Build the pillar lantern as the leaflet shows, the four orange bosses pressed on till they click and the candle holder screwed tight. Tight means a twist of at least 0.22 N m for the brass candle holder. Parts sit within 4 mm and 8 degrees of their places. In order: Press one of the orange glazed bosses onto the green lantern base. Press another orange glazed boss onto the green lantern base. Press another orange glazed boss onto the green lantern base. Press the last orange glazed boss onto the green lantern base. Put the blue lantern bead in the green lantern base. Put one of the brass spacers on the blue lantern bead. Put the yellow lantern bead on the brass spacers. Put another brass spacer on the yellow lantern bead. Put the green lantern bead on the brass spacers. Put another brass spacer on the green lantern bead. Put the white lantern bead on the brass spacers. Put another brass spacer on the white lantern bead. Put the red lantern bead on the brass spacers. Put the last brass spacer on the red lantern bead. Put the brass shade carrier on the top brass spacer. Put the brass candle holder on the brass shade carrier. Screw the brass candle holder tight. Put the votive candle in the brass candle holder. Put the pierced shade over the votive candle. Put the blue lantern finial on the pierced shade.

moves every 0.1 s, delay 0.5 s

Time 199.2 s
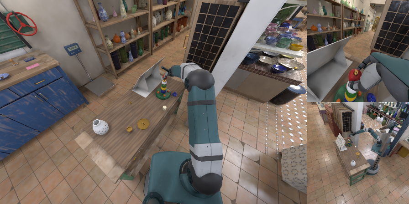C552 R529652442457587525551500586022t516521624i515572626m506545562e544566324 E507552

hold
hold
Rt501511498i501489498
Rt500502501i500500501m500500502
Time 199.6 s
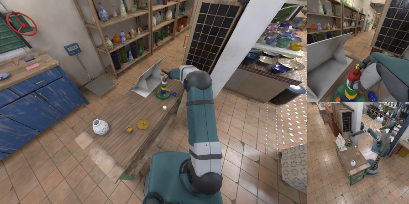C552 R529657442457587525551500586022t516521624i515572626m506545562e544568326 E507552

Rt500486502i500517502m500499505
Rt500478501i500526500m500499506
Rt500473498i500528497m500500506
R500500500i501517496m500500506
Rt499487497m500500506
Ri500503499
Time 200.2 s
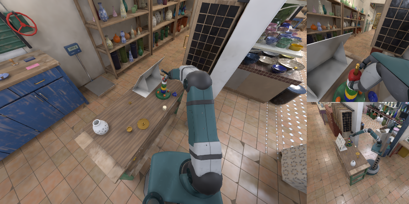C552 R529657442457587525551500586023t516521625i515573626m506545563e544568326 E507552

hold
hold
hold
hold
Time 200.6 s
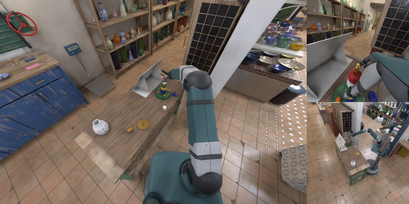C552 R529657441457587525551500586066t515493624i515604624m506544572e544568326 E507552

hold
R501499499t501502501i500497501
R504495496t501516501i500483500
R507489491500501500500
R511486476501502501500t500512501i500487494
R511488462501503502500i501487483
R502496455501502502500i501489485
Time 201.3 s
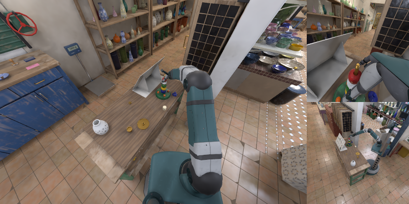C552 R529657441457587525551500586072t515488623i515606624m506544575e544568326 E507552

R489507456501499501500t500499497i501492490
R474517463500496501500t500504493i500498497
R462523471499493500500t500509487i500499500
R454525479499491500500t500511483
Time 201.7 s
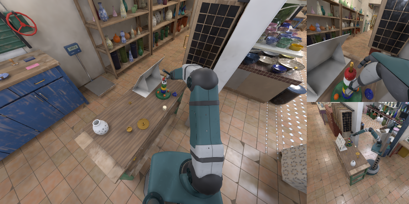C552 R533653434457586527553500585046t515504627i515585621m506544575e545563321 E507552

R451525486499491500500t501510487
R450525492499491500500t499499502i500497499m500500499
R449525495499490499500t500497503i500499500
R449525497500490499500t500502498
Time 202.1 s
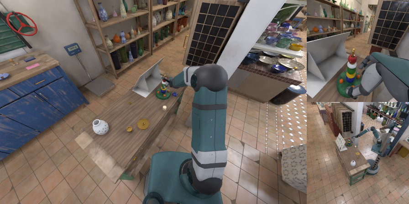C552 R524658416454585526549499587035t516509619i516575607m506544575e542553312 E507552

R449526497500491500500i500501500
R450527497500492500500
R451527498500492500500m500500501
R451527498500492500500
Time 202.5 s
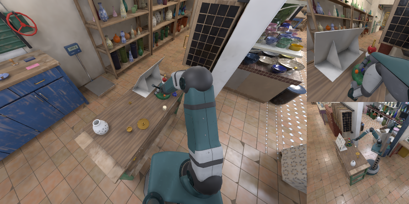C552 R506667411452585520538500592028t516515611i516574607m506544574e536557315 E507552

R451527497500492500500
R451528497500492500500
R452528498500492500500
R454528498501493500500
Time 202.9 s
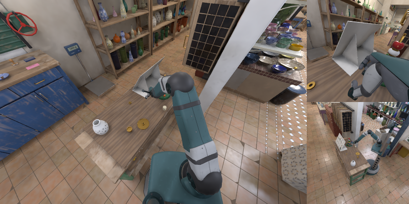C552 R482680410451586512524500597025t516519607i516574607m506544574e523569322 E507552

R460527498501494500500
R471521498500496500500
R483514499500498500500
R493506500
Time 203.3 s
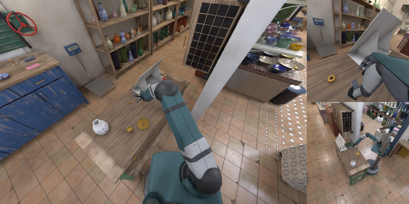C552 R463691409450587506513500599025t516519607i516574607m506544575e515579325 E507552

R498502500
hold
hold
R498501501500500500500
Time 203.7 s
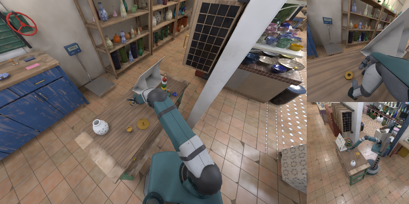C552 R448702408450587502505501600025t516519607i516574607m506544575e507592326 E507552

R494503502500499500500
R491507503
R490510504500499500500
R492512503
R494512503500499500500t501504499i501495500
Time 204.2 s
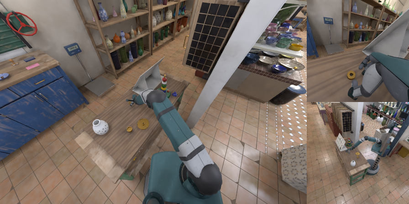C552 R447703408450587502505500600025t516519607i516574607m506544575e506594326 E507552

R496510502
R497508501i500495500
Rt500502500i500495500
Rt500503500i500495500
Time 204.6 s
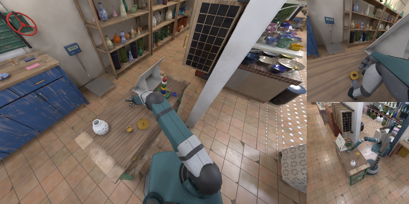C552 R443706410450587501503500600025t516519607i516574607m506544575e504599327 E507552

R501500500t500503500i500495500
Rt501503500i501495500
Rt500500499i500499499m500500499
Rt500503499i501497498m500500497
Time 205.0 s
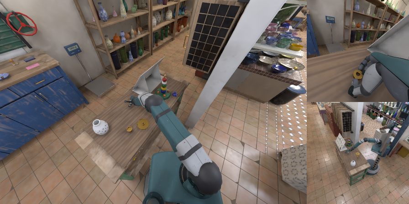C552 R441710410450587501503501600019t517523606i517569607m506544575e503605327 E507552

Rt500506498i501495497
Ri501494498m500500497
R500499500t500506498i501492497m500500497
R502493500i501491497m500500497
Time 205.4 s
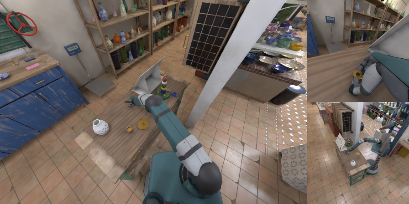C552 R441710410450587501503500600014t517525606i517565608m506544575e503605327 E507552

R507484500501501500500m500500497
R518473500501502500500m500500497
R528464501500504500500
R536461502500505500500m500500497
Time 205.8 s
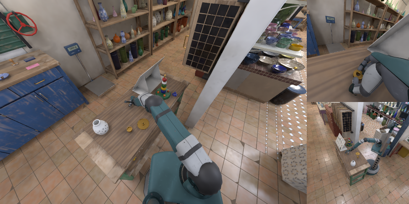C552 R441710410450587501503500600013t518526606i518565608m506544571e503605327 E507552

R540461502500506500500
R541462502500506500500m500500497
R543463504500506500500
R544464506500507500500
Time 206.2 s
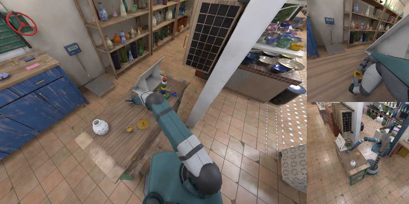C552 R445704410450587503504499600013t518527607i517565608m506544568e505597327 E507552

R544465509499507500500
R544466512499507500500
R543467515499507500500
R543466518499507499500
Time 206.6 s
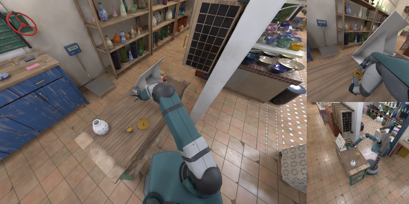C552 R461687411450586507513499599013t518527607i517565608m506544564e514580324 E507552

R542465519500507499500
R541464518500507500500
R541463517500507500500
R541464516499507500500
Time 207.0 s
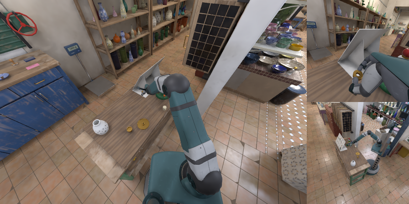C552 R482670416451586513525499597013t518527607i517565608m506544563e526565320 E507552

R543465516499507500500
R544469517500507500500
R546474518500507500500
R546485518500507500500
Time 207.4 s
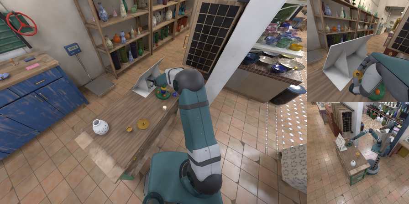C552 R498657423453586517534499594013t518527607i517565608m506544563e533560317 E507552

R542497517500507500500
R530507512500505500500
R516512506
R508508502
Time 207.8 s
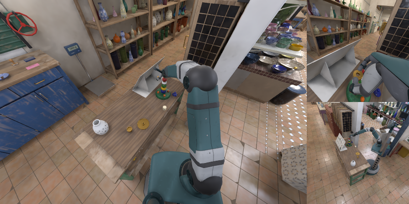C552 R515642430455587522544500590013t518527607i517565608m506544563e540556315 E507552

hold
R501501500
Rt499506497m500501499
R500500500500500500500
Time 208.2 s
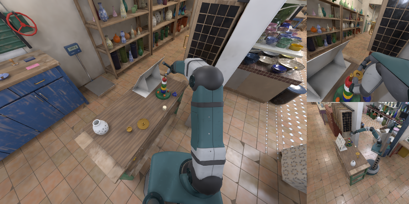C552 R533640437457587526552501585013t518527607i517565608m506544563e546559318 E507552

hold
R498500501
R494500505500499500500
R490502508
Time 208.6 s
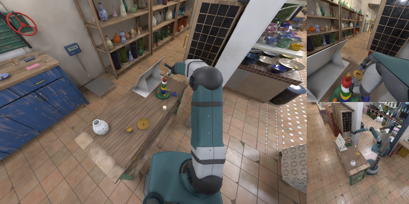C552 R534642438458587526553500585013t518527607i517565608m506544563e546559318 E507552

R488503511500498500500
R489504510
R492504507501499500500
R496506503
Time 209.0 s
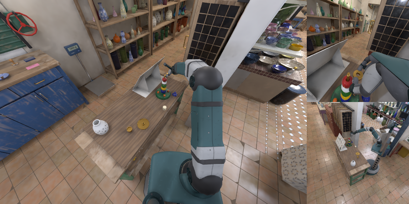C552 R534642438457587526553500585013t517527607i517565608m506545562e546559319 E507552

R498507501
R499511500500500500500
R500515500
R500517500
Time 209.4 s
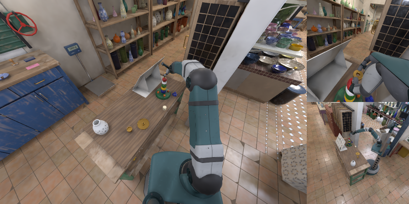C552 R529643442457587525550500586013t517527607i517565608m506545562e544563322 E507552

R501517500
R501514499
R500511500
R500506500
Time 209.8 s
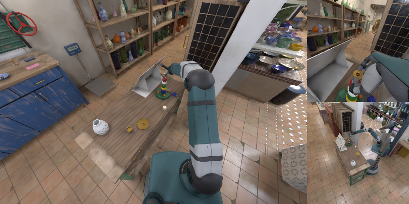C552 R528647443457587525550500587013t517527607i517565608m506545562e544565323 E507552

hold
hold
hold
R500501500t498505499i501493499
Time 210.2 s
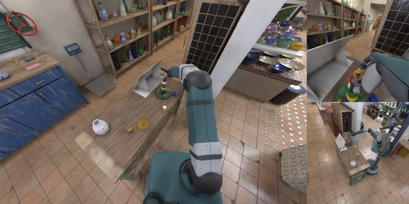C552 R528654443457587525550500587013t517527607i517565608m506545562e544568325 E507552

Rt500499507i499502509m500500502
Rt500486515i497520517m500499505
Rt494470515i497534514m500499506
Rt498467509i500531505m500499508
Rt500477501m500499507
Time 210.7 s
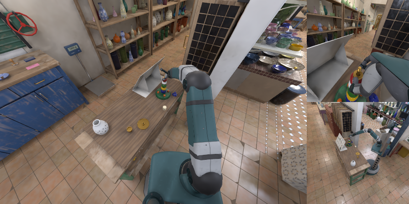C552 R528655443457587525550500587013t517527607i517565608m506545562e544569326 E507552

Rt502489499i501507499m500500505
Ri500504499
hold
hold
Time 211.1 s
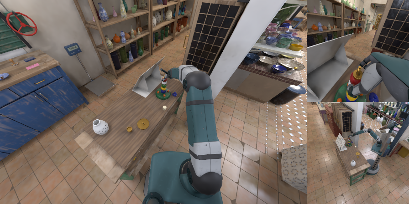C552 R528656443457587525550500587056t514499625i514597626m506544569e544569326 E507552

R504494496t500511501i500488501
R508489491500501500500t500516501i500488501
R512487478501503501500t500514500i500487500
R514490464502503502500t500512500i500488500
R508497453502502501500t500514500i500487500
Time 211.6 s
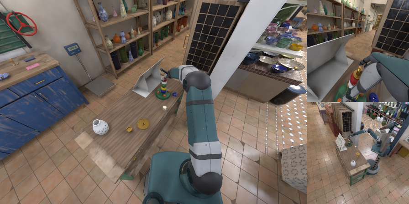C552 R528656443457587525550500587071t516488623i515605624m506544574e544569326 E507552

R499507449501500501500t500514500i500487500
R489516452501498501500t500501500i500499500
R481521455500497500500t500503500i500496500m500500499
R476523457499495500500i500495500m499500500
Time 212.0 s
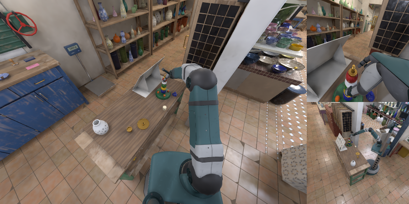C552 R532651436457586527552499585048t516504624i515590625m506544574e545563322 E507552

R473524459499494500500i500495500
R472524460499493500500t500504500i500497500m500500501
R471524461499493499500i500497500m501500500
R471524461498493499500t500508499i501492499m500500498
